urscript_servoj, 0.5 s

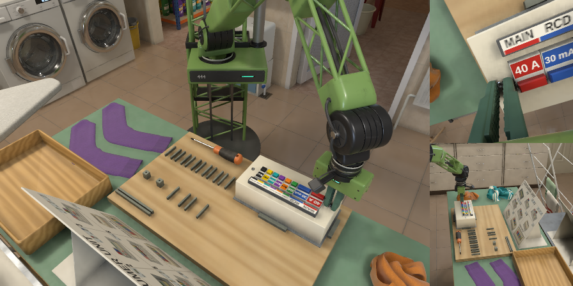R joints -19 49 79 0 52 -119, 951 306 91, 0 0 -100, -67 -75 0, 8. Torso joints 581. Base. Camera 1437 62 720, -75 -5 -66, -4 100 -3
servoj([-0.3318, 0.8553, 1.3775, -0.0030, 0.9121, -2.0790])
rq_move(235)
set_torso([0.581])
set_base([0.000, 0.000, 0.0000])

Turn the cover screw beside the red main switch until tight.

servoj([-0.3325, 0.8613, 1.3632, 0.0005, 0.9218, -1.2664])
rq_move(255)
set_base([0.000, 0.000, -0.0001])
